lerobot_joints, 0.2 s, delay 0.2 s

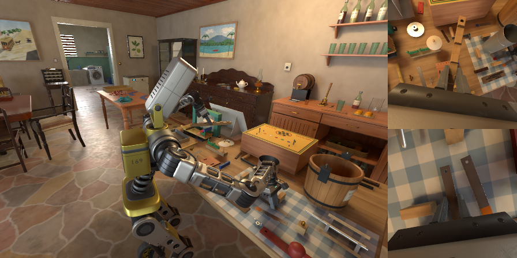R joints 64 31 -71 66 -132 90 106, 565 -293 18, 10 -33 -94, -96 -29 0, 23. L joints 87 54 -54 128 -100 101 57, 419 185 321, 53 -11 -84, -20 -98 0, 17. Torso joints 384. Base. Camera -105 -769 729, 37 85 -39, 92 -39 2
{"right_j1.pos": 63.8, "right_j2.pos": 31.1, "right_j3.pos": -71.1, "right_j4.pos": 65.7, "right_j5.pos": -131.7, "right_j6.pos": 90.4, "right_j7.pos": 105.5, "right_grip.pos": 21, "left_j1.pos": 86.9, "left_j2.pos": 53.5, "left_j3.pos": -53.9, "left_j4.pos": 127.9, "left_j5.pos": -100.3, "left_j6.pos": 101.4, "left_j7.pos": 56.9, "left_grip.pos": 16, "t1.pos": 383.7, "forward.pos": 0.0, "left.pos": 0.0, "turn_left.pos": 0.0}

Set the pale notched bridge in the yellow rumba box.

{"right_j1.pos": 67.8, "right_j2.pos": 36.9, "right_j3.pos": -70.2, "right_j4.pos": 81.2, "right_j5.pos": -129.4, "right_j6.pos": 97.8, "right_j7.pos": 102.2, "right_grip.pos": 0, "left_j1.pos": 86.9, "left_j2.pos": 53.5, "left_j3.pos": -53.9, "left_j4.pos": 127.9, "left_j5.pos": -100.3, "left_j6.pos": 101.4, "left_j7.pos": 56.9, "left_grip.pos": 0, "t1.pos": 383.9, "forward.pos": 0.0, "left.pos": 0.0, "turn_left.pos": 0.0}
